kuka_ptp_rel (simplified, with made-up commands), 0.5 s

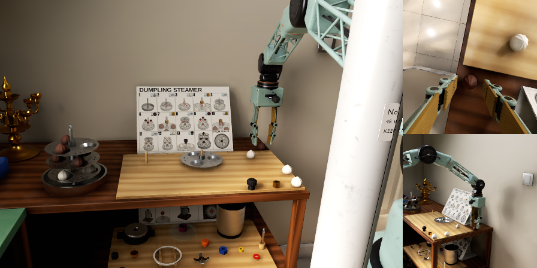R joints 6 69 53 0 58 -10, 1069 -114 50, 0 0 -100, -6 100 0, 60. Torso joints 155. Camera -272 401 546, 93 -16 -32, -16 -99 3

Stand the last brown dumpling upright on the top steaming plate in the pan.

PTP_REL {A1 0.00, A2 0.78, A3 -0.11, A4 0.00, A5 -0.69, A6 0.00}
